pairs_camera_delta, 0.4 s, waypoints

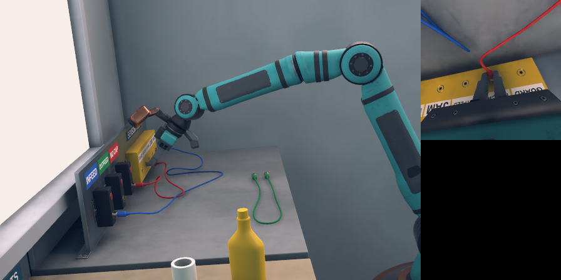R -191 71 1794, -56 80 21, -5 22 -97, 12. Camera 507, -10 -97 -22

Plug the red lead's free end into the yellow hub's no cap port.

position x=-12 y=+1 z=+2 rotation rx=+0.2 ry=+0.1 rz=+0.5 grip=-10
